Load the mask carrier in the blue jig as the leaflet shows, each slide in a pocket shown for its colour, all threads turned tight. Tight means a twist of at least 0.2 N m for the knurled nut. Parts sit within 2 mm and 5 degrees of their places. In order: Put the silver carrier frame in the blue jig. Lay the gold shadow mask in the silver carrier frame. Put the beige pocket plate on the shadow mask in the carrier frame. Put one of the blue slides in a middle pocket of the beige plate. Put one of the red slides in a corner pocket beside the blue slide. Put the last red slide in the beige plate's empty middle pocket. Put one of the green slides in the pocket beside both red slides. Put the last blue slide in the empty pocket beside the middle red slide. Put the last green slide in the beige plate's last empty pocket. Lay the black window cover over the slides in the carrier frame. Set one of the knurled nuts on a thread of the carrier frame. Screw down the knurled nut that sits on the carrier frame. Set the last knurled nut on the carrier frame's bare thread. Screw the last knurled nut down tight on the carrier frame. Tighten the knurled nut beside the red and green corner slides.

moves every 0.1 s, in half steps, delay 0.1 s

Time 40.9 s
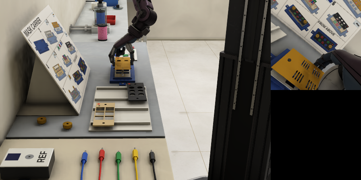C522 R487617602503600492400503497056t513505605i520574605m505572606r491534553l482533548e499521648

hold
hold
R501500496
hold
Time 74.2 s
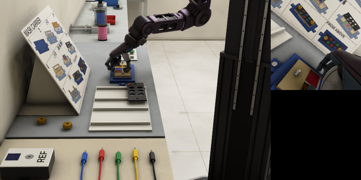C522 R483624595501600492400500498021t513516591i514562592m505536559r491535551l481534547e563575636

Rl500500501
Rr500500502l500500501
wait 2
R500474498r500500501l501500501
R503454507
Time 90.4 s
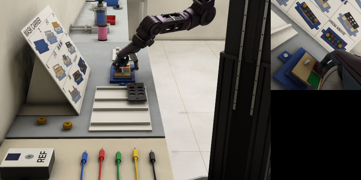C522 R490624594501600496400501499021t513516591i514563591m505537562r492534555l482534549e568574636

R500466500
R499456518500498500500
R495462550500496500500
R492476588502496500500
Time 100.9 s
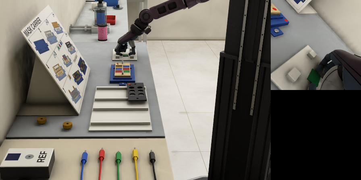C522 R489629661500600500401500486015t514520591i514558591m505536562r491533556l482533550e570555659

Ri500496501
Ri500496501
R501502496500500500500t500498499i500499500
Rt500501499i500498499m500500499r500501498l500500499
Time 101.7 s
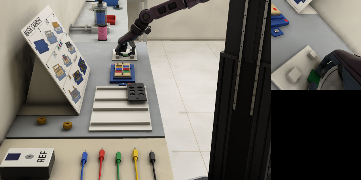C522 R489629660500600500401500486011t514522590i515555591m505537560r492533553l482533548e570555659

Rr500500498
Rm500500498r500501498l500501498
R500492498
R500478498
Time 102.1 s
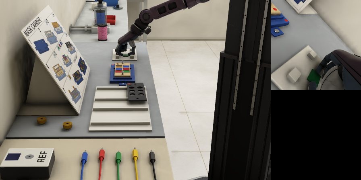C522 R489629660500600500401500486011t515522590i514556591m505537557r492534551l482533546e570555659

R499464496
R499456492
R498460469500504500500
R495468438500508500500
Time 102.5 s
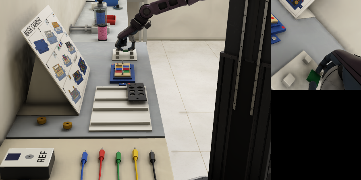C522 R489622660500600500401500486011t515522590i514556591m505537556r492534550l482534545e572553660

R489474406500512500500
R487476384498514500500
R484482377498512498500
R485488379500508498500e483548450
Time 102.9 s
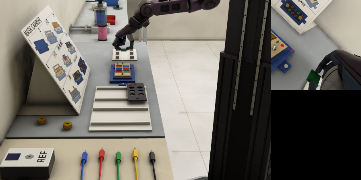C522 R487617640500600499400500495011t515522590i514556591m505537556r492534550l482534545e575561652

R485494383500504500500e471530470
R488500388e469530468
R489510404e472532464
R491520425e474522473
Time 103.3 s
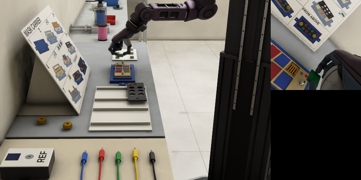C522 R484617618501600499400501498011t515522590i514556591m505537556r492534550l482534545e571570643

R494528452t499501499i501496499m500501499r500501499e480510486
R500532480e491506492
R501526494e499504496
R502512498
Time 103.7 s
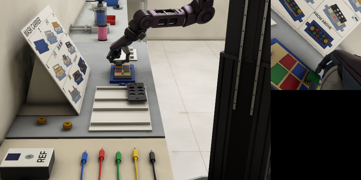C522 R483622610501600499400501497012t514522590i515555591m505537556r492535550l482534545e567573639

R500502498
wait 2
R500500498
R500500498500502500500
R500502498496504501500
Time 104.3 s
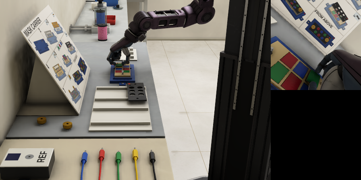C522 R483623610501600499400501497012t514522590i515555591m505538556r492535549l482534545e567573638

R500502500489506502500
R500504500e503494509
R500506500496502501500t500501500i500497499e496494511
Ri500499500e496496509
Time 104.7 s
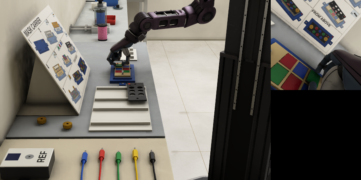C522 R483624610500600494400500500012t514522590i515555591m505538556r492535549l482534545e568573639

Rt500499500i500501500
Rt500497500i500504500
Rt499494501i499506500
Rt499495500i499506500m500499503r500500502l500500501
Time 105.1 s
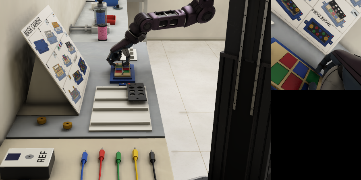C522 R483624610499600494400499501013t514521591i515556591m505538556r492535549l482534545e568573640

Rm500499504r500500503l500499503
Rt500499499m500500505
Rm500500504l500499503
Rr500500502
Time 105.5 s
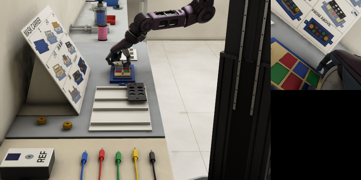C522 R483624610499600494400500501021t513516590i514562591m505537560r492535552l482533548e568573640

hold
Rl501500501
Rr500499501
hold
R500488498502500498500
R501466496506500499500r500499501
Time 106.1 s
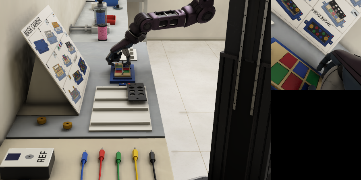C522 R483624610500600494400500501021t513516590i514562591m505537562r492534555l482533550e568573640

R501450496508500499500
R501448496510500500500
R500462498
hold
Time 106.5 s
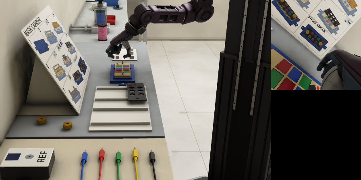C522 R483615610500600499400500501021t513516590i514562591m505537562r492534555l482533550e567572641

R500496498
hold
hold
B502502500
B508508500
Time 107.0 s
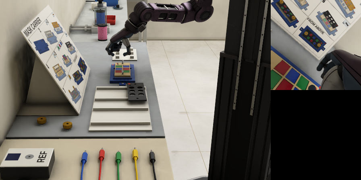C522 R483614610500600500400500501021t513516590i514562591m505537562r492534555l482533550e566572641

B517516500
B526525500
B534533500
B540539500
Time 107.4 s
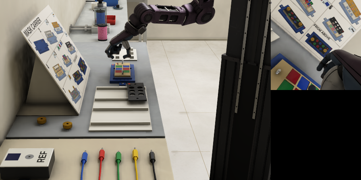C522 R483614599500600499400500501021t513516590i514562591m505537562r492534555l482533550e566572632

B544543500
B547545500
B548546500
B546545501
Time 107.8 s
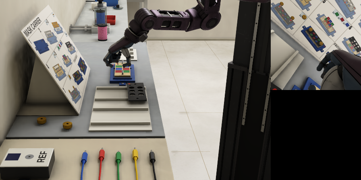C522 R483614572500600499400500501021t513516590i514562591m505537562r492534555l482533550e566572607

B543543501
B539538500
B534533500
B527526500
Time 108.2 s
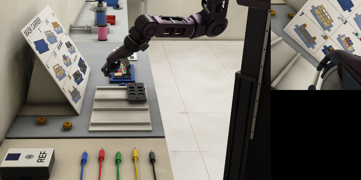C522 R483614547500600500400500501021t513516590i514562591m505537562r492534555l482533550e566572581

B518517500
B508508500
R501500504500500500500
hold
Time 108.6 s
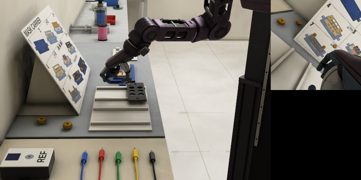C522 R483614537500600500400500500021t513516590i514562591m505537562r492534555l482533550e566572570

hold
hold
hold
hold
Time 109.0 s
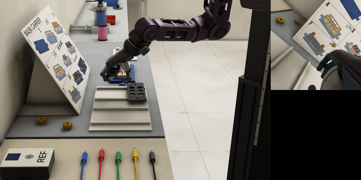C522 R483614538500600500400500500021t513516590i514562591m505537562r492534555l482533550e566572570

hold
R500500500
hold
hold
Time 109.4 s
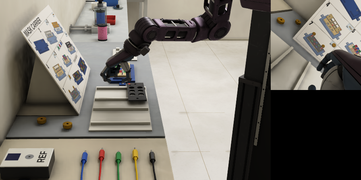C522 R483614538500600500400500500021t513516590i514562591m505537562r492534555l482533550e567572570

Ri500500501m500500501
Rt501498505i500504506m499500506
Rt501490512i501513512m499504522
Rt502480514i503522512m499524538
Rt499477508i505519507m500544536
Rt498483501m499543522
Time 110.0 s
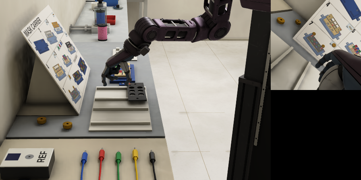C522 R483614538500600500400500500049t515502604i515581605m503547593r492534555l482533550e566572570

Ri504505499m502533505
Rt499496499m501516500
hold
hold
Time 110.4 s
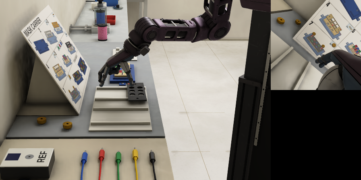C522 R483614538500600500400500500080t513490603i520589604m505588606r492534555l482533550e566572570

hold
R521500510500498500500t500510501i500492501m500492499
R542500524500496500500t500503501i500496501m500499500
R564502538500494500500t500508502i500495501m500495500r500500498l500501499e559452545
R572506542500494500500t500503500i500497500m500499500r499500500l500501500e559438554
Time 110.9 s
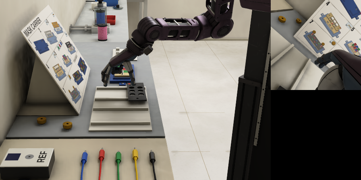C522 R486614540500600500400500500078t513494604i520585605m505585605r492534555l482533550e571570572

R561512535500494500500t500507501i500497501m500496500r500500499e552448540
R540516524t500502500i500497500m500496500r500500501l500500501e537468519
R519512509t500501500i500499500m500498500
R506504501t500503500i500498500m500498500r500501498l500500498
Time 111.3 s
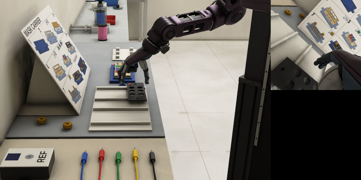C522 R499616548500600500400500495069t513500605i520581606m505582605r492534555l482533550e581560579

Rt500499500i500502500r500500501l500499500
R500500498t500504500i500499500m500496500r500500499l500500499
Rt500499500i500501500m501499500r500500501l500500501
R501508496t500505500i500498500m500498500r500500499l500500499
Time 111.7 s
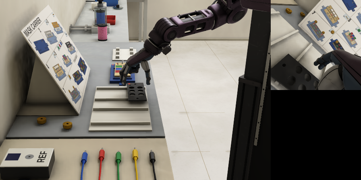C522 R500617549500600500400500495067t513500605i520581606m505580605r492534555l482533549e582559580

R499522496t500498499i500499499m500501500r500500501l500500501
R499530496t500502500i499500500m500498500l501500500
R500528498t500497500i500500499m500501500l501500501
R500522498t500498500
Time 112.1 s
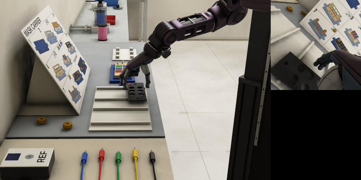C522 R500620548500600500400500495064t513502605i520579606m505578605r492534555l482533550e582561578

R500520498
R500514498
R501506496
hold
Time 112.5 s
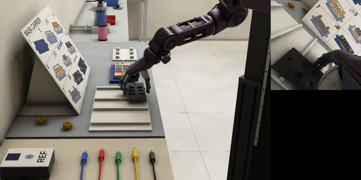C522 R500624549500600500400500495066t513500605i520579605m505579605r492534555l482533550e582562577

R500500498
Rt500503500i500493501m500495500
hold
Rt500503500i500494500m500495500
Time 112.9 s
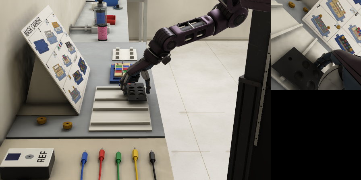C522 R500625549500600500400500495062t513501605i520576605m505577605r492534555l482533550e582562577

Rt500503500i500501500m500495500
Rt500501500m500495500
Rt500498500m500495500
Rt500503500i500497500m500499500
Rt500509500i500495500m500498499r500500498l500500498
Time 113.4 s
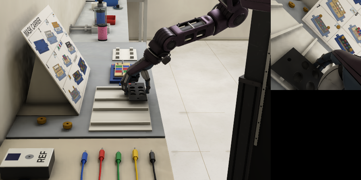C522 R500625549500600500400500495059t513502605i520575606m505572606r492534555l482533550e582562577

hold
Ri500497500m500497499r500500497
Ri500496500m500495500l500500498
Rr500500498
Rr500500498l501500498
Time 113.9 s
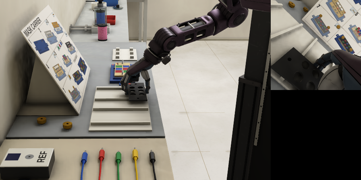C522 R500625549500600500400500495056t513504605i520573606m505573605r492534553l482533547e582562577

R500496498
R500482498r500500498l500500498
R500466500
R496454513
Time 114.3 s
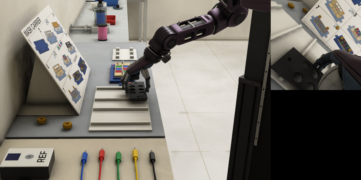C522 R500623549500600500400500495056t513504605i520572606m505572606r492534550l482533545e582562577

R489454537
R481470570m500496499r500501499l500501499
R474488597502502500500e481452547
R471496615e488466530
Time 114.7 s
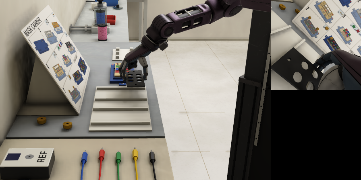C522 R497615559500600500400500495056t513504605i520572606m505572605r492534549l482534544e581555585

R471498617500502500500e491484515
R471498617500502500500r499501499l500501500e486496508
R471498615e479506502
R472498607502502502500e476514498
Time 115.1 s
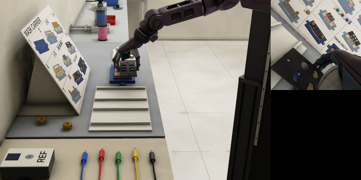C522 R491615583500600500400500497056t513504605i520572606m505572605r492535548l482534544e578550589

R477500591e473522493
R484504564502502500500e475524489
R491508537e481516492
R497506514
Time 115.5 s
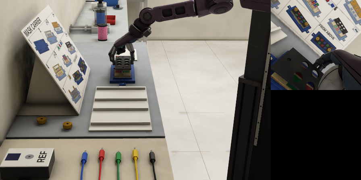C522 R487616600500600500400500498056t513504605i520572606m505572605r491535548l482535544e573553588

hold
hold
R499500496
R499504496498502500500
R499504496
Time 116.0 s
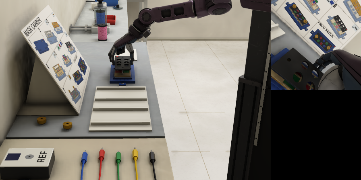C522 R486617602500600500400500498056t513504605i520572606m505572605r491535548l482535544e572554588

R500504498498500502500
R500504498
R501506496
R501508496
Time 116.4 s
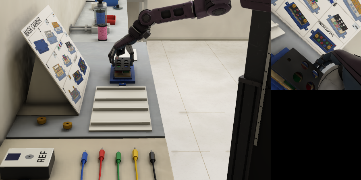C522 R486618602499600499400499498056t513504605i520572606m505572605r491535548l482535544e571555587

R501506496
R500504498
R500500498
hold
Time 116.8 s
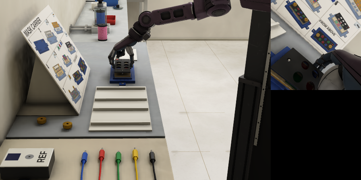C522 R486620602499600499400499498056t513504605i520572606m505572605r491535548l482535544e571555587

hold
hold
R501504496
R501510496
